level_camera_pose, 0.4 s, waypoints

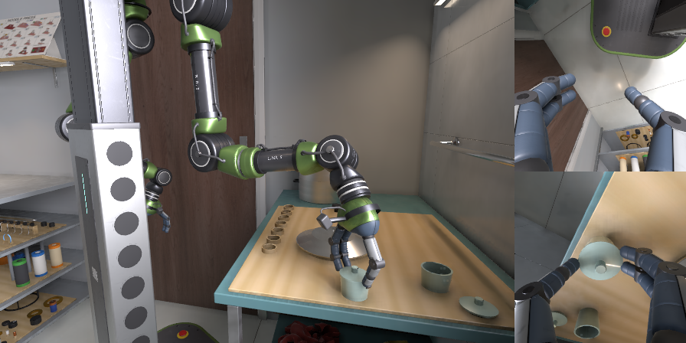R 191 302 533, -1 100 1, -37 -2 93, 53, tips 0 -36 145, 12 33 147, -12 34 146. L -426 451 1120, 10 99 11, -70 15 -69, 64, tips 0 41 145, 12 -40 146, -12 -40 146. Base. Camera 1163, 0 18 98, 100 1 0
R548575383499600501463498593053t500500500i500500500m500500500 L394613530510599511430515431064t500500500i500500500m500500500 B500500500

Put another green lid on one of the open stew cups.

R548576383500600502462498592059t500495500i500504500m500504500 L394613530510599510430515431063t500499500
